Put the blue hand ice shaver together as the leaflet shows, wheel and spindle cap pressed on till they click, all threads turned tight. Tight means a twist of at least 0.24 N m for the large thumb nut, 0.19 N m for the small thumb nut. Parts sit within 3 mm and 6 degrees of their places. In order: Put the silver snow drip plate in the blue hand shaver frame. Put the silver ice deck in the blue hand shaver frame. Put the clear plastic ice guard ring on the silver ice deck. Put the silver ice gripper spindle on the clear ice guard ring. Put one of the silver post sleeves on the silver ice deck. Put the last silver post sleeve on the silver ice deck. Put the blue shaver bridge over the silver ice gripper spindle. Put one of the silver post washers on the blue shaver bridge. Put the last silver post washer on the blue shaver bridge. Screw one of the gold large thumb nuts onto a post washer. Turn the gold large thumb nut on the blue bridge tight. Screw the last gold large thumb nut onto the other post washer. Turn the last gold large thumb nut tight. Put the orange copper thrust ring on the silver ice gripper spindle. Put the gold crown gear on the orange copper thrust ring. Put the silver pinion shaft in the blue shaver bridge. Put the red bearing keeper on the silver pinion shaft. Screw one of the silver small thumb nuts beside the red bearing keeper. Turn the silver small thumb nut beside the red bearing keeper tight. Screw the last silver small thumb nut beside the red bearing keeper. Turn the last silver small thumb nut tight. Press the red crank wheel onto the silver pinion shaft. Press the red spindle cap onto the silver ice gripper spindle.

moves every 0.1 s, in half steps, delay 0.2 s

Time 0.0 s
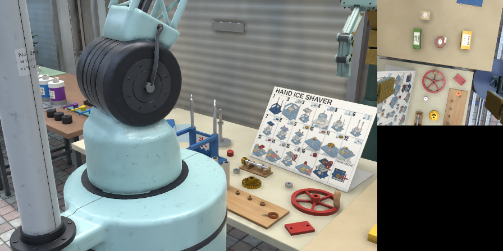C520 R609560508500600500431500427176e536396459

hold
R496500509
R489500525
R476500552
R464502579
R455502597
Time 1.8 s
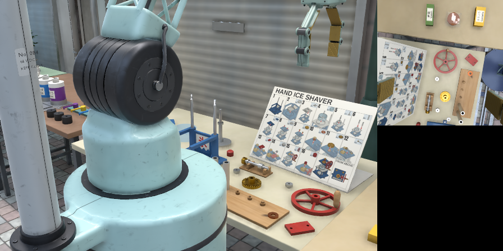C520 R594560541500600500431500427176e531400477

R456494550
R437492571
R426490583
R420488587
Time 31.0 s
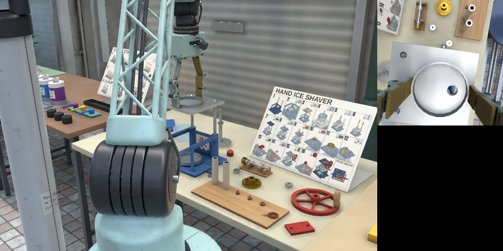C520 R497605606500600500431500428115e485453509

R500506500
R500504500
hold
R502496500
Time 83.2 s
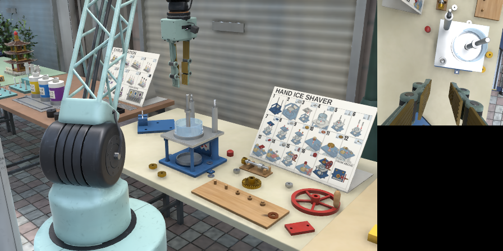C520 R490595641500600500431500427040e465455540

R482496532500508500540
R472524553498522500540
R467542566500540500540
R463556575500558500540
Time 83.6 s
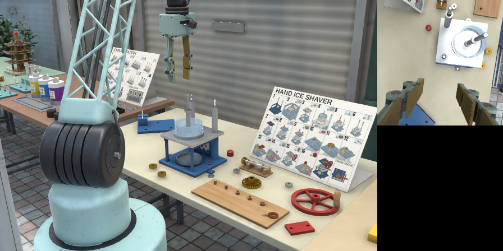C520 R488591645500600500429500429079e464456541

R462558573502570500540
R462560573502576500540
R462558571504578499532
R464556571504578499500
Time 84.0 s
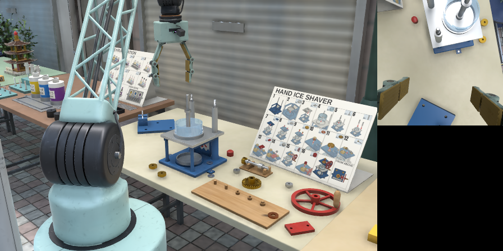C520 R480601660500600498407499462137e461467555

R462556571504576501500
R464558573504576501500
R464558571504576499500
R462558571504578499500
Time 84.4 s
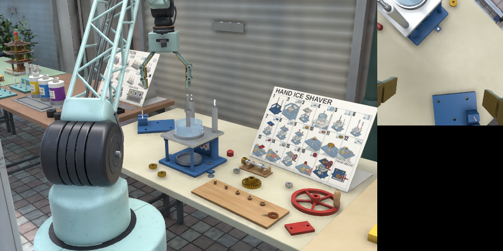C520 R473613675500600498402500519168e458481569

R462558571506578499500
R464558573506576499500
R462558571504574501500
R464560571504572501500
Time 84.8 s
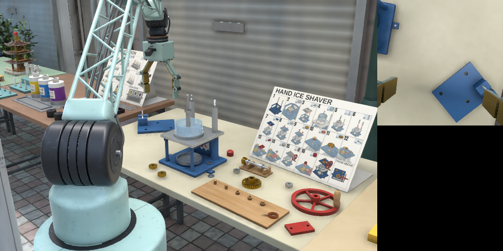C520 R465625690500600498429502570168e454497582

R466560571506564499500
R468562562506548499500
R475564548504530501500
R486564532504514501500
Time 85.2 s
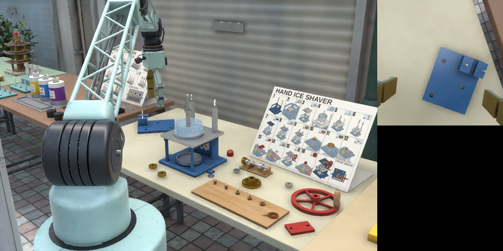C520 R457637704500600498474502597168e450516594

R492560520504506501500
R494544509
R499528504
R500512502
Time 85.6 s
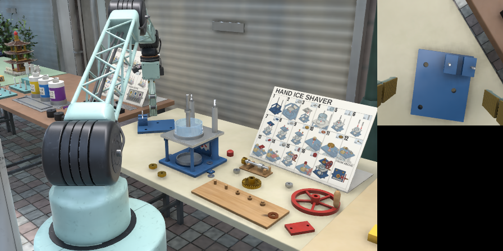C520 R453650712500600498489502599168e448531600

hold
hold
hold
hold
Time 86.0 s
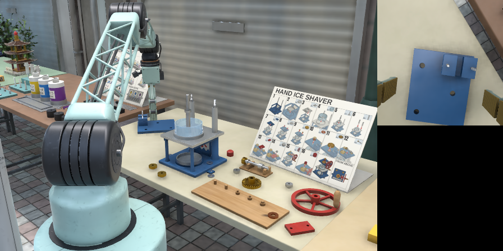C520 R453654712500600499489501599168e448533601

hold
R500500498
hold
hold
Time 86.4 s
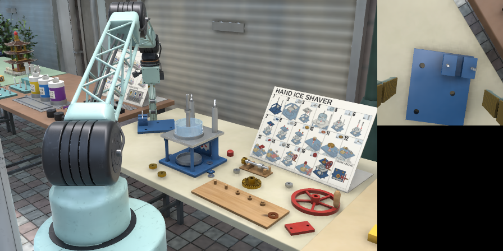C520 R453654712500600500489500599168e448532600

hold
R500512500
R500526500
R500546500
R498554500
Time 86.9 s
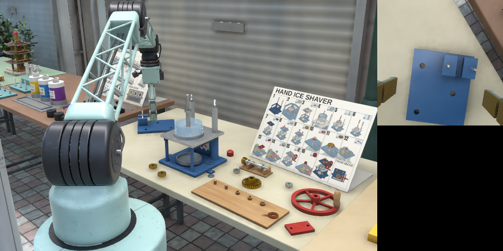C520 R453654712500600500489500599168e448532600

R498552502
R500542500
R500524500
R500516500
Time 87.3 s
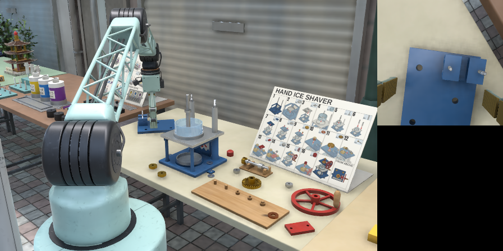C520 R453665712500600499489501599168e448538602

hold
hold
hold
R500500500502500500460
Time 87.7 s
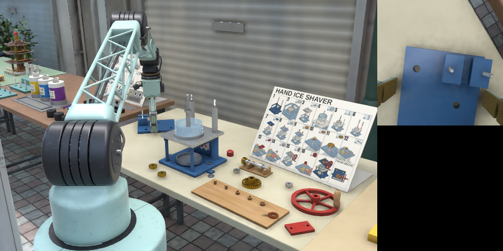C520 R453669712500600500489500599168e448540603

R500502500500500500460
R500500500500500500460
hold
R500500500500500500460
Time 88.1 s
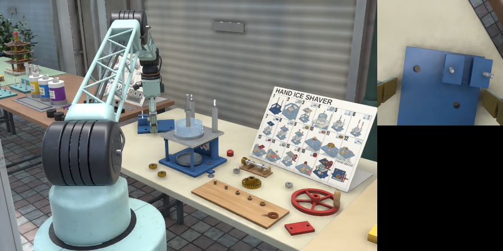C520 R453669712500600500489500599168e448539603

R500498500500500500490
R500500500500500500490
R500500500500500500490
hold
hold
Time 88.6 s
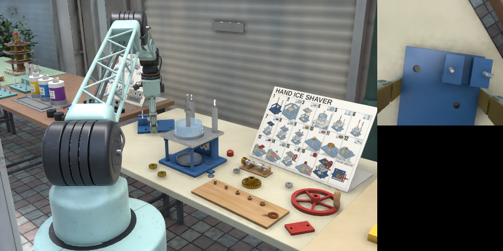C520 R453669712500600500489500599150e448540603

hold
hold
hold
hold
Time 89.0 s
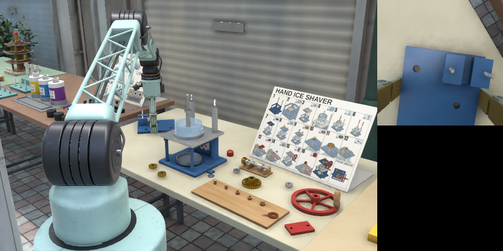C520 R453669712500600500489500599150e448540603

hold
hold
R498486502
R500468500
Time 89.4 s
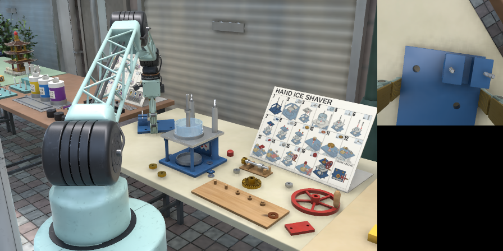C520 R453669712500600500489500599150e448539603

R502452498502498500500
R505434493502496500500
R515412472502490500500
R526408450500484500500
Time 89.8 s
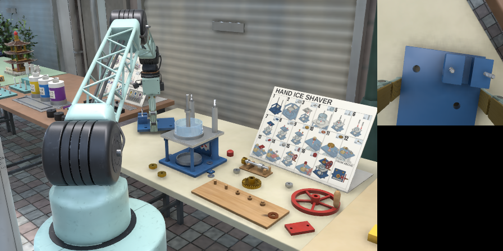C520 R453666712500600500488501599150e448537602

R537406431500470502500
R541410422498456502500
R544408415496444501500
R542406418496438499500
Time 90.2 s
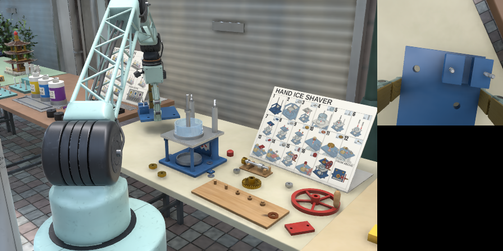C520 R458649703501600502474498597150e451516593

R542408418494436499500
R542410418494436499500
R542410418496434499500
R544410417496434499500
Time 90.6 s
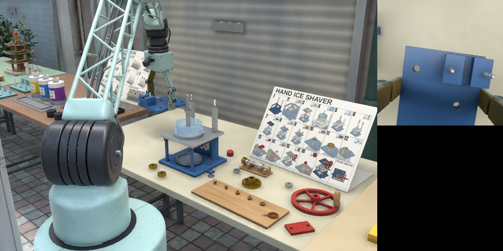C520 R467632685500600502434498575150e456492579

R542410418496436499500
R542412420496436499500
R542416418496438499500
R542426418494440501500
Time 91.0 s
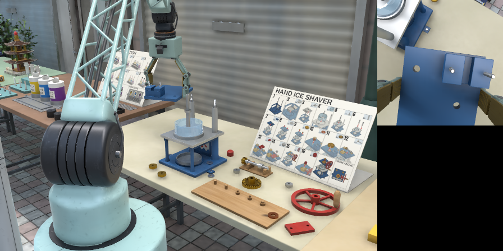C520 R476614668500600502406500533150e460474563

R545438413494440501500
R550446408496440499500
R552454399498438498500
R554458395496438499500
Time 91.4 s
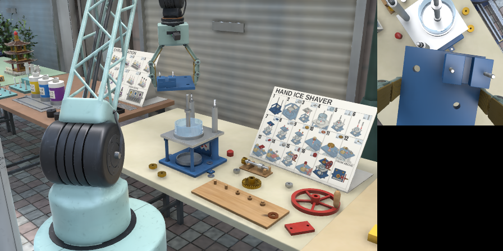C520 R485600650500600502401500486150e463460546

R554464395494444499500
R552468399494454499500
R549476410496466499500
R541484422496480499500
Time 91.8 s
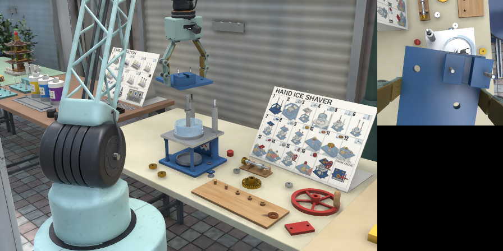C520 R496593628500600502418502442150e466448529

R531498442494490499500
R522510461494496499500
R512518479
R504516491
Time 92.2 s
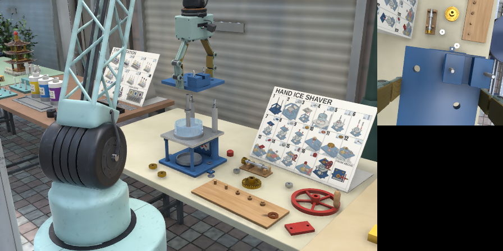C520 R505591611500600503430502428150e469442517

R500506500
hold
hold
hold
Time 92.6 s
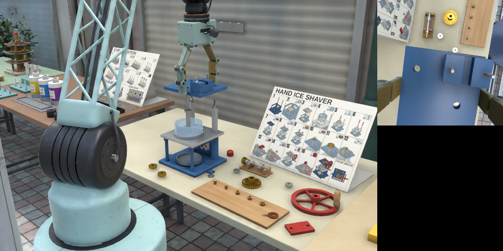C520 R507595609500600500431501428150e470443518

hold
R500494500
R500498500498498502500
R500500500
R500500500
R500498498
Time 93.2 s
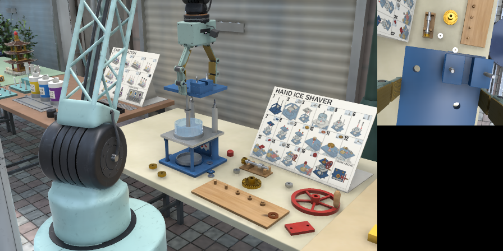C520 R507595609500600500431500428150e470444518

R500500500
R500502500
R500502500
R500500498
